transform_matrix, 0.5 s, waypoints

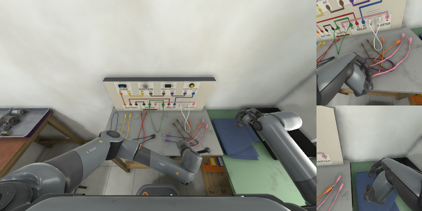R 473 -462 166, 12 35 -93, 82 -57 -11, 10, tips 17 28 108, 26 65 109, 6 44 75, -13 40 67. L 361 -184 17, 4 -36 -93, -90 -42 13, 0, tips 17 -38 108, 24 -51 110, 6 -44 67, -13 -42 60. Base. Head 0 49. Camera 128 0 699, 66 0 -75, 0 -100 0
right matrix: 0.563 0.817 0.124 0.473 0.745 -0.567 0.350 -0.462 0.356 -0.105 -0.929 0.166; gripper: 0.010; thumb: 0.017 0.028 0.108; index: 0.026 0.065 0.109; middle: 0.006 0.044 0.075; ring: -0.013 0.040 0.067
left matrix: 0.436 -0.899 0.040 0.361 -0.832 -0.420 -0.363 -0.184 0.343 0.126 -0.931 0.017; gripper: 0.000; thumb: 0.017 -0.038 0.108; index: 0.024 -0.051 0.110; middle: 0.006 -0.044 0.067; ring: -0.013 -0.042 0.060
base: 0.000 0.000 0.000
head: 0.002 0.850

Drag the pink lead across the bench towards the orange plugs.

right matrix: 0.563 0.817 0.124 0.473 0.746 -0.567 0.350 -0.462 0.356 -0.105 -0.929 0.166; gripper: 0.011; thumb: 0.017 0.027 0.108
left matrix: 0.437 -0.899 0.037 0.359 -0.832 -0.419 -0.363 -0.183 0.342 0.127 -0.931 0.008; thumb: 0.018 -0.042 0.106; index: 0.024 -0.047 0.107; ring: -0.014 -0.042 0.060
head: 0.004 0.851
